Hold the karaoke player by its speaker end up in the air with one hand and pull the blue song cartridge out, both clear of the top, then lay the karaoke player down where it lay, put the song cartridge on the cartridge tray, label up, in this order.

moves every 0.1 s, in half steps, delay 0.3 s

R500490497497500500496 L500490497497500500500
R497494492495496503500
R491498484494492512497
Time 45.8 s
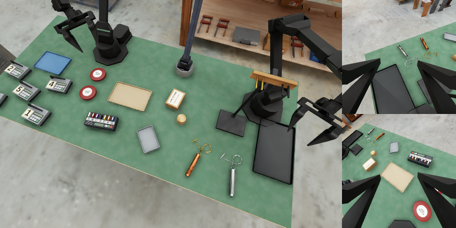C567 R421629377534576444409512461066 L607630286447565446429501570066

R483506470489482525500
R474514457485472538496
R470518448482462547500
R465520441481458553497
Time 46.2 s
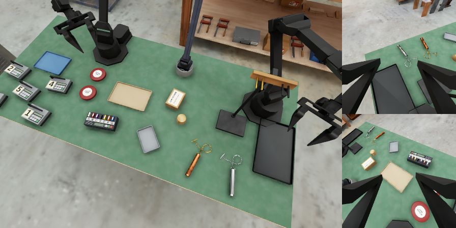C567 R419631375532577445411505455056 L607630286447565446429501570066

R466520438482456554500
R467522437483454556496
R469524439485452555500
R471524442487450554497
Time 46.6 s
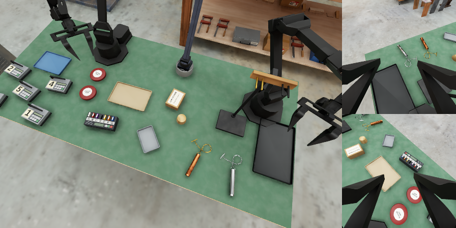C567 R414636368523580445423481439052 L607630286447565446429501570066

R472526444488450553500
R475524444490450554497
R477524443490448554500
R479522444491446553497
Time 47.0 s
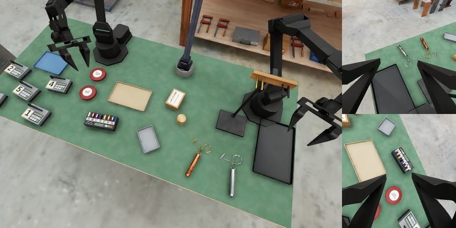C567 R408643359513583446456457422042 L607630286447565446429501570066

R482522444492446550500
R483522446492446550497
R488522445493446549500
R490522445493444549497
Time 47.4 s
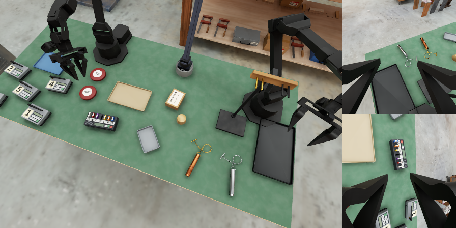C567 R405649353506585447489448415039 L607630286447565446429501570066

R490522445493444549500
R492522447495444548497
R494522447495444548500
R497522448497442547497
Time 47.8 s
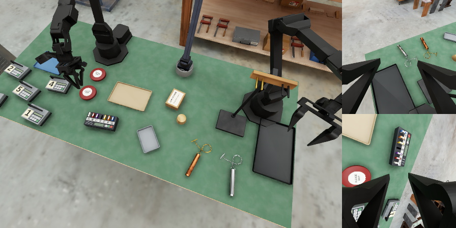C567 R403655346499585448529450418033 L607630286447565446429501570066

R500524448495440545500
R501524450495440545497
R504524450497442544500
R508524453497442544497
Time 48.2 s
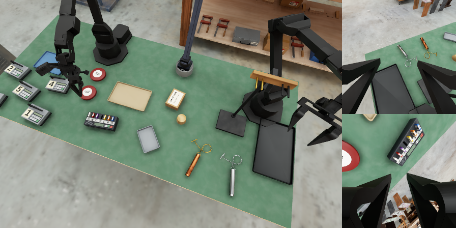C567 R402662340494585447564463433027 L607630286447565446429501570066

R511524453497440544500
R512524455496440542497
R510518459497448537500
R509512464495460528500
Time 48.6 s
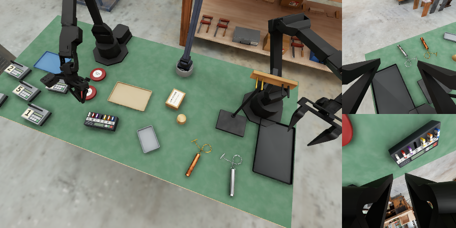C567 R402668334491584446589482458021 L607630286447565446429501570066

R509500471496474518500
hold
hold
hold
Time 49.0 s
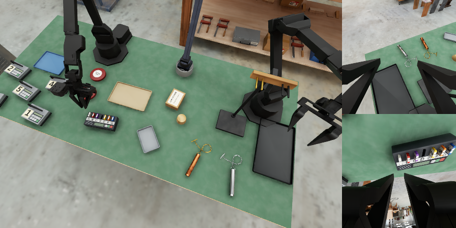C567 R403674331490583445598498480018 L607630286447565446429501570066

R504484485494496502500
R506494484495494503500
R508506484496492505500
R510526483499490508500
R512542486500488507500
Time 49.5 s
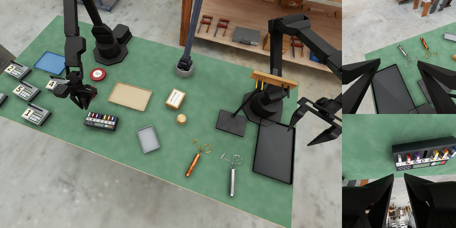C567 R403674330490583445598500483018 L607630286447565446429501570066

R512546486500488507500
R509542489
R506528488
R505516489
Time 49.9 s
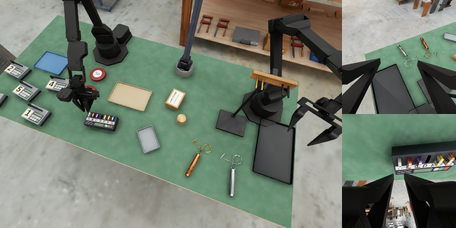C567 R404681328490583445599504488018 L607630286447565446429501570066

R504506492
hold
hold
R504494495497500500482
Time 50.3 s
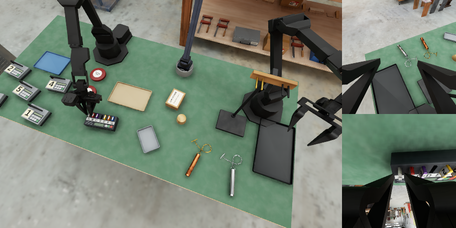C567 R404685327490583446599506490018 L607630286447565446429501570066

hold
hold
hold
hold
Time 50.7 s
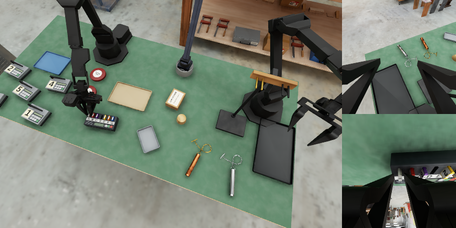C567 R404686327490583445599506490006 L607630286447565446429501570066

hold
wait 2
R503472493494500499500 L496478483498506497487
R503450488 L491464467500512490475
R506424484490498500500 L479440436502524482500
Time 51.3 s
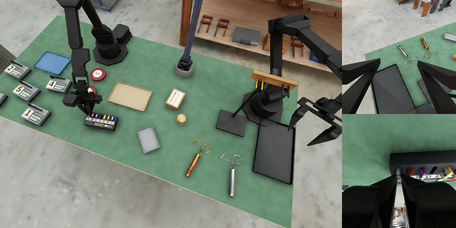C567 R404686327490583445599506490005 L607630286447565446429501570066

R513398473 L464426408501532474480
R531386458487492502500 L445424385500536468500
R554388444489486505500 L428430372496538466488
R577396435490478510500 L409440369494536467500
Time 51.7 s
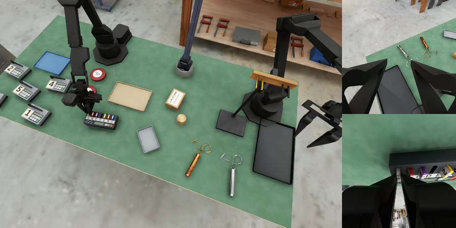C567 R404681327490584447599506490005 L604623276448572454438505579031

R592400429491474511500 L394450376491534470496
R600404431492472513500 L377464406490534473500
R607406436492474513500 L363474446488538477500
R611402445491476511500 L354484501489544478500
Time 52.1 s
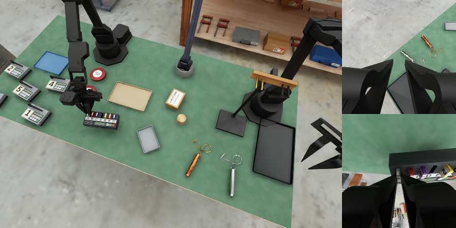C567 R413670321491583445599510499005 L593617259453580463455514588018

R614398453491476511500 L352488547492548481500
R617398461493476510500 L354492582492552481500
R616398466491476509500 L361492602491552484500
R616398476491478509500 L370492615490554485500
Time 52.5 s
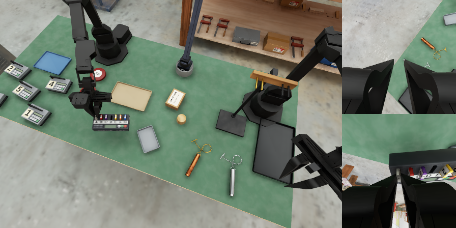C567 R431658312492583444597518513005 L568616256456585472482522596018

R616396486490480507500 L379490623490554485500
R617394495490480507500 L388490632487554485500
R617394502489480505500 L397490638487556485500
R616394511489480505500 L404490645485556486500
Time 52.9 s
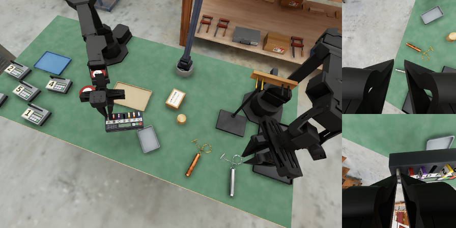C567 R447647310494582443594524524005 L548617274458589482512525596018

R614396519489480505500 L415490649483556487500
R613396527491480504500 L426490654483554490500
R610396537491480504500 L433490658483554490500
R606396545491480501500 L443488661483554493500
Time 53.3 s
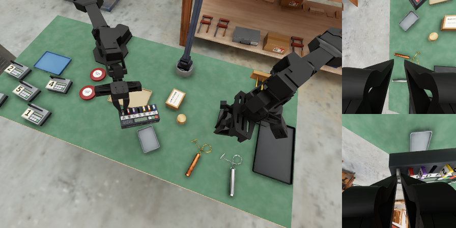C567 R463638311496581442591528532005 L535618294462592488539528588018

R602398553491482501500 L453486664483556493500
R596400559490482500500 L465484665481554494500
R588406565492484499500 L476484659482552496500
R572418559492486499500 L486484633484542499500
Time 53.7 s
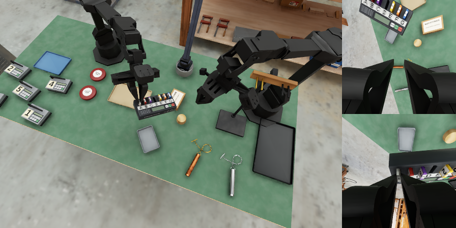C567 R479627318499581441586531541005 L525619319465593492564530570018

R551430547493490497500 L494484598488532501500
R527446527 L498484556
L497484524495510503500
hold
